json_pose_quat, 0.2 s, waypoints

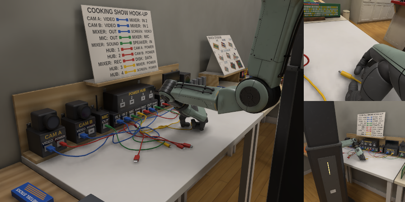R 82 -433 1, -12 -43 -89, -95 31 -3, 9, tips 22 36 129, 23 77 131, 8 52 90, -14 48 80. Base. Camera 624 500 426, -33 -90 -27, -94 35 -1
{"arm": {"position": [0.082, -0.433, 0.001], "rotation": [0.178, 0.568, -0.790, 0.145], "gripper": 0.009, "thumb": [0.022, 0.036, 0.129], "index": [0.023, 0.077, 0.131], "middle": [0.008, 0.052, 0.090], "ring": [-0.014, 0.048, 0.080]}, "base": [0.000, 0.000, 0.000]}

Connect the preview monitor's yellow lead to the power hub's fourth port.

{"arm": {"position": [0.077, -0.443, 0.000], "rotation": [0.181, 0.557, -0.797, 0.148], "gripper": 0.010, "index": [0.024, 0.077, 0.131], "ring": [-0.014, 0.048, 0.079]}}
